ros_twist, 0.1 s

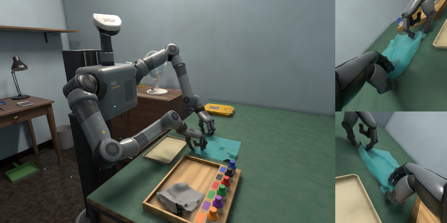R 495 100 20, 17 8 -98, 87 45 18, 32, tips 18 26 123, 26 76 125, 6 73 125, -13 39 64. L 498 303 19, 15 -9 -98, -84 52 -18, 33, tips 17 -26 122, 26 -76 124, 6 -76 124, -13 -41 64. Base. Camera 730 -789 536, -39 86 -33, 91 41 0

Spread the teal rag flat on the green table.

right_twist: {linear: {x: -0.017, y: -0.011, z: 0.002}, angular: {x: 0.00, y: 0.00, z: 0.00}}
right_gripper: {position: 0.054}
right_thumb: {thumb_x: 0.000, thumb_y: -0.028, thumb_z: -0.001}
right_index: {index_x: 0.000, index_y: 0.000, index_z: 0.000}
right_middle: {middle_x: 0.000, middle_y: 0.000, middle_z: 0.000}
right_ring: {ring_x: 0.000, ring_y: 0.000, ring_z: 0.000}
left_twist: {linear: {x: -0.024, y: 0.006, z: 0.002}, angular: {x: 0.00, y: 0.00, z: 0.00}}
left_gripper: {position: 0.056}
left_thumb: {thumb_x: -0.003, thumb_y: 0.030, thumb_z: -0.002}
left_index: {index_x: 0.000, index_y: 0.000, index_z: 0.000}
left_middle: {middle_x: 0.000, middle_y: 0.000, middle_z: 0.000}
left_ring: {ring_x: 0.000, ring_y: 0.000, ring_z: 0.000}
cmd_vel: {linear: {x: 0.000, y: 0.000}, angular: {z: 0.00}}
